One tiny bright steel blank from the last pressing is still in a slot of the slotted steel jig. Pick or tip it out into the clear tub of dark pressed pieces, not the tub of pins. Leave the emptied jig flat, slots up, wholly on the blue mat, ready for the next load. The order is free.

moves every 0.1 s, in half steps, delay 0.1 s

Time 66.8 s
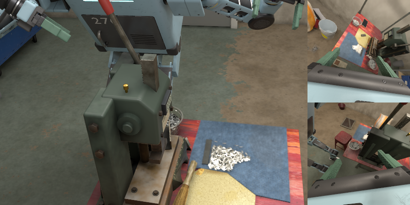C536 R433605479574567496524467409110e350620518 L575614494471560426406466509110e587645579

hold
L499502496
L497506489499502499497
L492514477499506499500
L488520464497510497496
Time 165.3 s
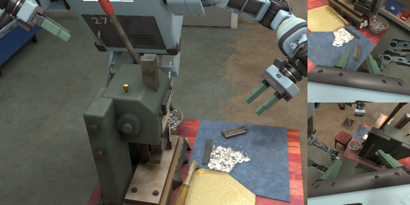C536 R433605479574567496524467409110e350620518 L560673475424561479473500596049e595639564

hold
hold
hold
hold
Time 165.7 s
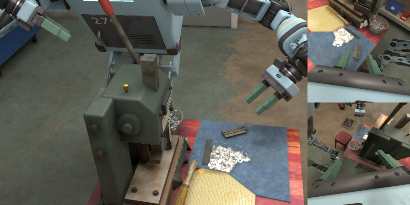C536 R433605479574567496524467409110e350620518 L560673475424561479473500596049e595639564

hold
hold
hold
hold
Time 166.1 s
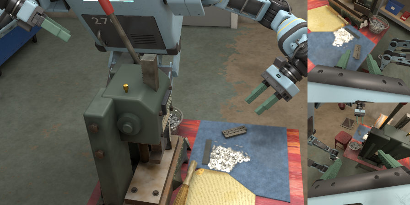C536 R433605479574567496524467409110e350620518 L560673475424561479473500596049e595639564

hold
hold
hold
hold
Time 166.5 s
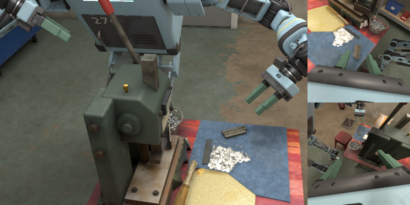C536 R433605479574567496524467409110e350620518 L560673475424561479473500596049e595639564

hold
hold
hold
hold
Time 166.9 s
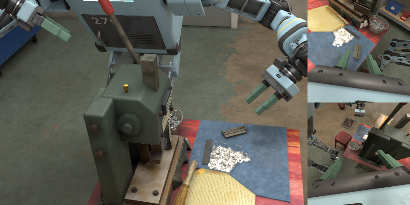C536 R433605479574567496524467409110e350620518 L560673475424561479473500596049e595639564

hold
hold
hold
hold
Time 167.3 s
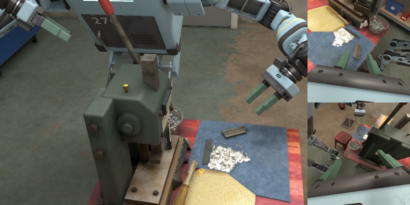C536 R433605479574567496524467409110e350620518 L560673475424561479473500596049e595639564

hold
hold
hold
hold
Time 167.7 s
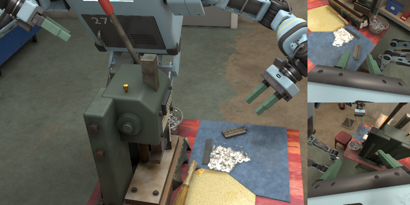C536 R433605479574567496524467409110e350620518 L560673475424561479473500596049e595639564

hold
hold
hold
hold
hold
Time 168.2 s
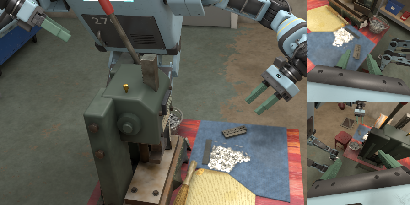C536 R433605479574567496524467409110e350620518 L560673475424561479473500596049e595639564

hold
hold
hold
hold
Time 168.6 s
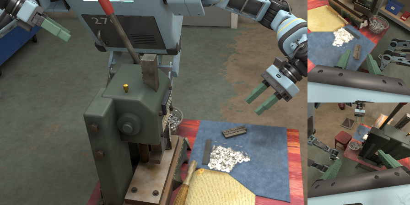C536 R433605479574567496524467409110e350620518 L560673475424561479473500596049e595639564

hold
hold
hold
hold
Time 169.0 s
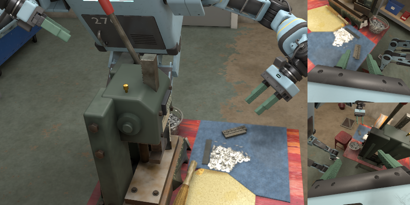C536 R433605479574567496524467409110e350620518 L560673475424561479473500596049e595639564

hold
hold
hold
hold
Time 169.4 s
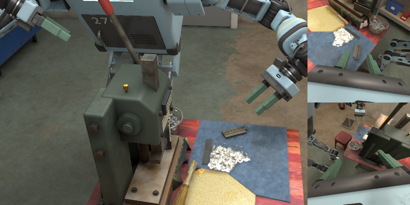C536 R433605479574567496524467409110e350620518 L560673475424561479473500596049e595639564

hold
hold
hold
hold
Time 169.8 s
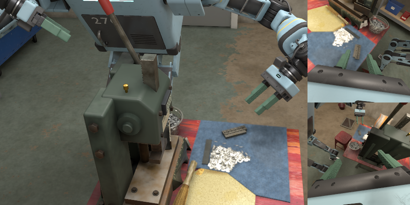C536 R433605479574567496524467409110e350620518 L560673475424561479473500596049e595639564

hold
hold
hold
hold
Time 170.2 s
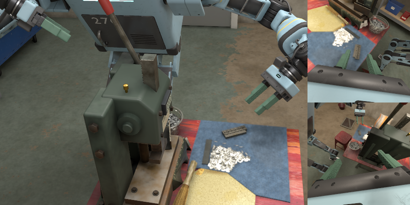C536 R433605479574567496524467409110e350620518 L560673475424561479473500596049e595639564

hold
hold
hold
hold
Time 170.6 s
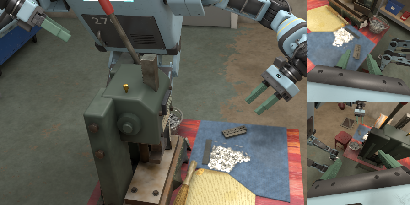C536 R433605479574567496524467409110e350620518 L560673475424561479473500596049e595639564

hold
hold
hold
hold
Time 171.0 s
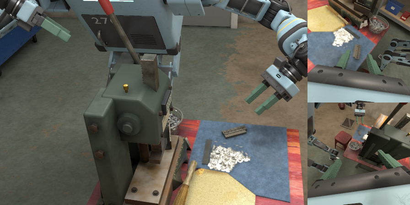C536 R433605479574567496524467409110e350620518 L560673475424561479473500596049e595639564

hold
hold
hold
hold
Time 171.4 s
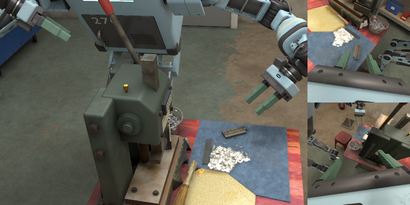C536 R433605479574567496524467409110e350620518 L560673475424561479473500596049e595639564

hold
hold
hold
hold
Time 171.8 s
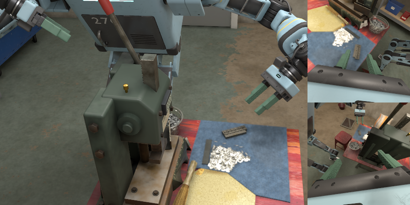C536 R433605479574567496524467409110e350620518 L560673475424561479473500596049e595639564

hold
hold
hold
hold
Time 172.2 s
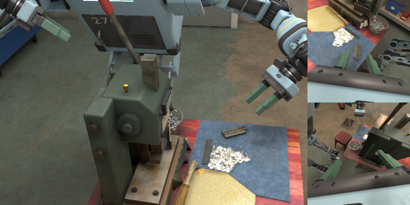C536 R433605479574567496524467409110e350620518 L560673475424561479473500596049e595639564

hold
hold
hold
hold
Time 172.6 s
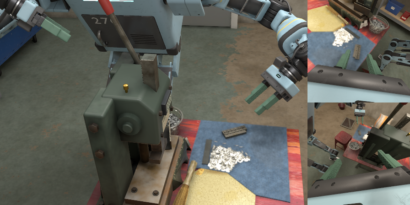C536 R433605479574567496524467409110e350620518 L560673475424561479473500596049e595639564

hold
hold
hold
hold
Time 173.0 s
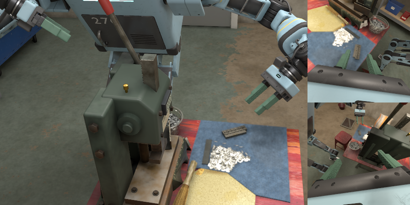C536 R433605479574567496524467409110e350620518 L560673475424561479473500596049e595639564

hold
hold
hold
hold
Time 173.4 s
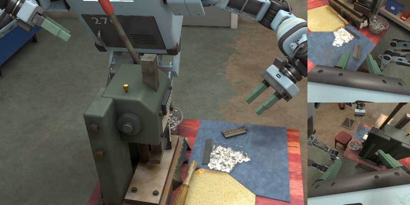C536 R433605479574567496524467409110e350620518 L560673475424561479473500596049e595639564

hold
hold
hold
hold
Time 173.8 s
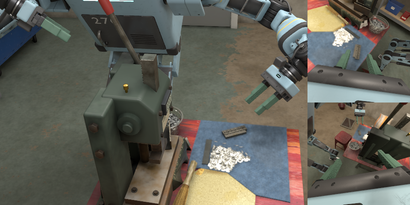C536 R433605479574567496524467409110e350620518 L560673475424561479473500596049e595639564

hold
hold
hold
hold
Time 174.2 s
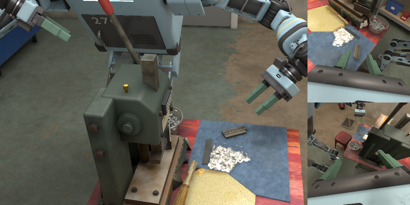C536 R433605479574567496524467409110e350620518 L560673475424561479473500596049e595639564

hold
hold
hold
hold
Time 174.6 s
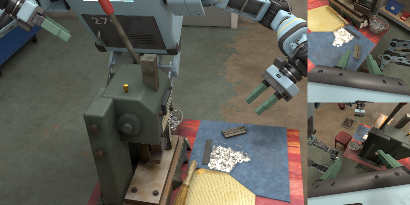C536 R433605479574567496524467409110e350620518 L560673475424561479473500596049e595639564

hold
hold
hold
hold
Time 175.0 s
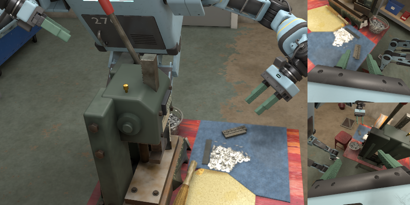C536 R433605479574567496524467409110e350620518 L560673475424561479473500596049e595639564

hold
hold
hold
hold
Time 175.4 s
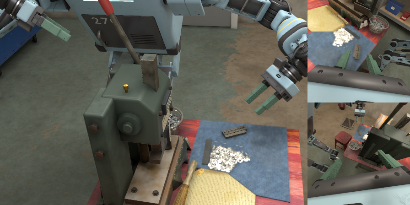C536 R433605479574567496524467409110e350620518 L560673475424561479473500596049e595639564

hold
hold
hold
hold
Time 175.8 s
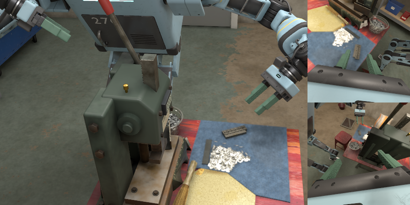C536 R433605479574567496524467409110e350620518 L560673475424561479473500596049e595639564

hold
hold
hold
hold
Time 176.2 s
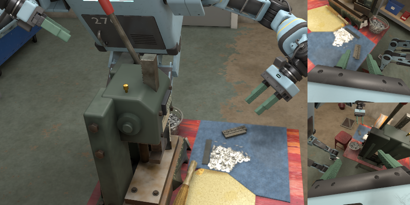C536 R433605479574567496524467409110e350620518 L560673475424561479473500596049e595639564

hold
hold
hold
hold
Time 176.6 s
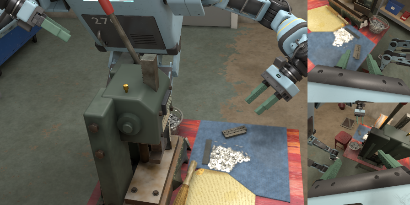C536 R433605479574567496524467409110e350620518 L560673475424561479473500596049e595639564

hold
hold
hold
hold
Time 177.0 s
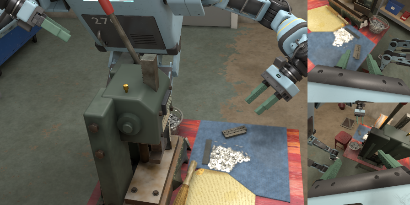C536 R433605479574567496524467409110e350620518 L560673475424561479473500596049e595639564

hold
hold
hold
hold
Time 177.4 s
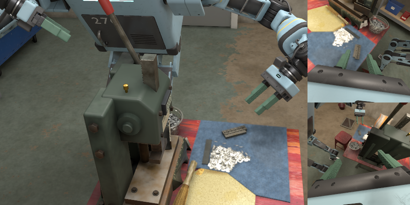C536 R433605479574567496524467409110e350620518 L560673475424561479473500596049e595639564

hold
hold
hold
hold
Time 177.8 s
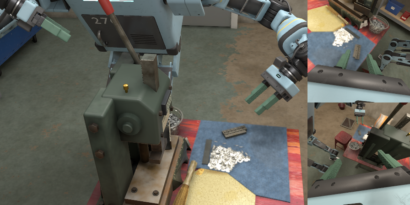C536 R433605479574567496524467409110e350620518 L560673475424561479473500596049e595639564

hold
hold
hold
hold
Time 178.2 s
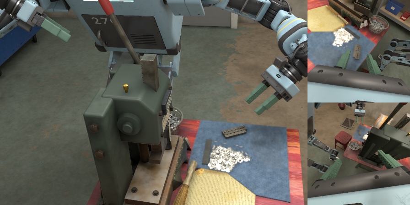C536 R433605479574567496524467409110e350620518 L560673475424561479473500596049e595639564

hold
hold
hold
hold
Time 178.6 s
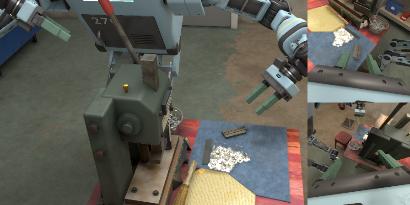C536 R433605479574567496524467409110e350620518 L560673475424561479473500596049e595639564

hold
hold
hold
hold
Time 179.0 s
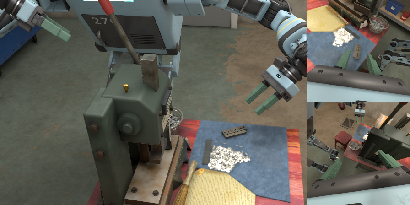C536 R433605479574567496524467409110e350620518 L560673475424561479473500596049e595639564

hold
hold
hold
hold
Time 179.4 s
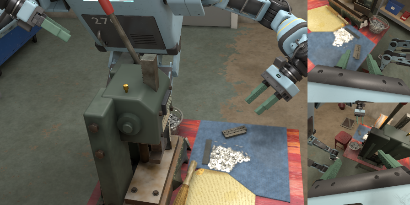C536 R433605479574567496524467409110e350620518 L560673475424561479473500596049e595639564

hold
hold
hold
hold
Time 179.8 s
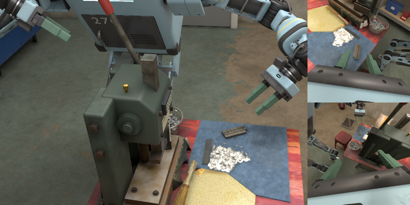C536 R433605479574567496524467409110e350620518 L560673475424561479473500596049e595639564

hold
hold
hold
hold
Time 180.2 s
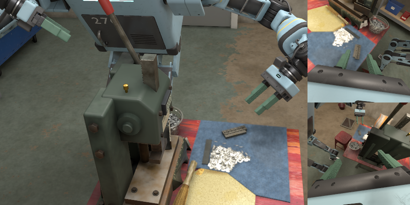C536 R433605479574567496524467409110e350620518 L560673475424561479473500596049e595639564

hold
hold
hold
hold
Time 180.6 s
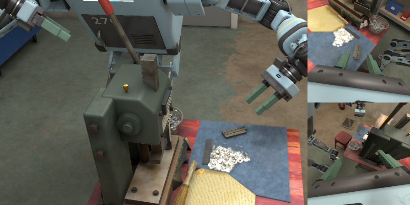C536 R433605479574567496524467409110e350620518 L560673475424561479473500596049e595639564

hold
hold
hold
hold
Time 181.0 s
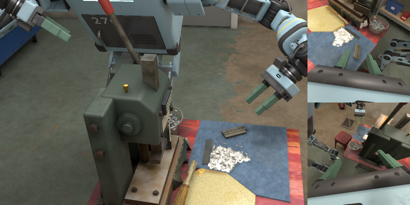C536 R433605479574567496524467409110e350620518 L560673475424561479473500596049e595639564

hold
hold
hold
hold
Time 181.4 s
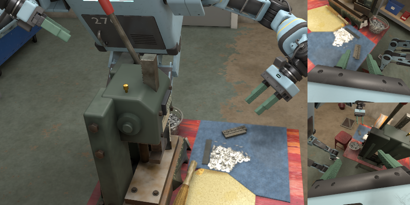C536 R433605479574567496524467409110e350620518 L560673475424561479473500596049e595639564

hold
hold
hold
hold
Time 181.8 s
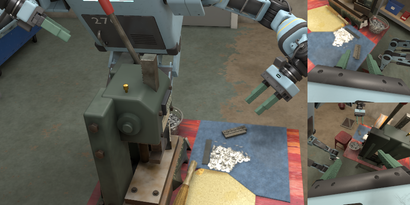C536 R433605479574567496524467409110e350620518 L560673475424561479473500596049e595639564

hold
hold
hold
hold
hold
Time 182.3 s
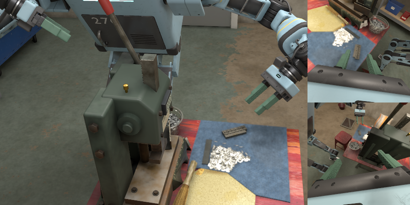C536 R433605479574567496524467409110e350620518 L560673475424561479473500596049e595639564

hold
hold
hold
hold
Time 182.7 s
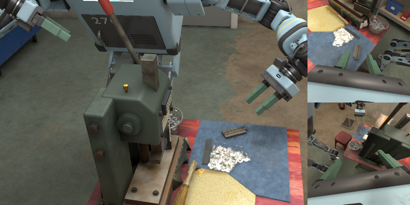C536 R433605479574567496524467409110e350620518 L560673475424561479473500596049e595639564

hold
hold
hold
hold
